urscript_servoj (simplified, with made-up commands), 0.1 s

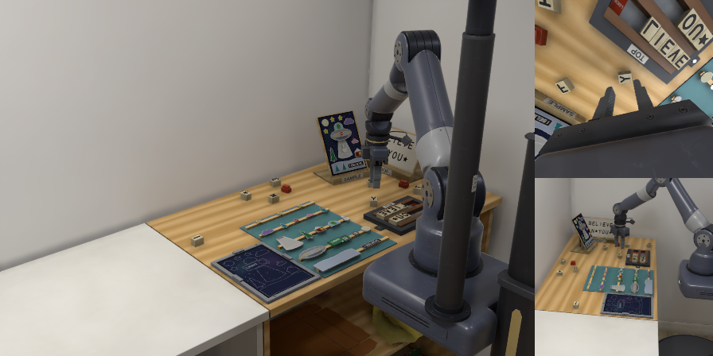R joints 30 52 74 1 56 -84, 508 -255 76, -2 3 -100, -81 59 3, 36. Torso joints 516. Base. Camera -676 1090 844, 72 -57 -39, -62 -78 -1
servoj([0.5252, 0.9012, 1.2951, 0.0210, 0.9762, -1.4738])
rq_move(173)
set_torso([0.516])
set_base([0.000, 0.000, 0.0000])

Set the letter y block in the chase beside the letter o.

servoj([0.5195, 0.9149, 1.3329, 0.0097, 0.8988, -1.3050])
set_base([0.000, 0.000, 0.0003])
